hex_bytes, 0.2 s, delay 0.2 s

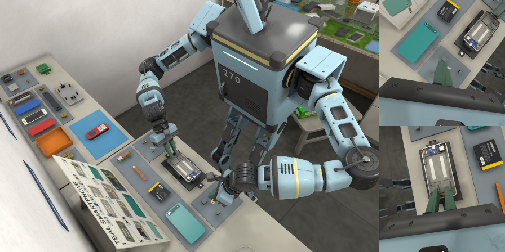R -107 932 667, 33 87 -38, -75 -1 -66, 14. L 46 890 445, -48 87 15, 33 1 94, 0. Base. Camera 1845, -3 75 66, 100 4 0

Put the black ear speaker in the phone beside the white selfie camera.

7FC80A805800800800E7D800800800800800800FFF800800800
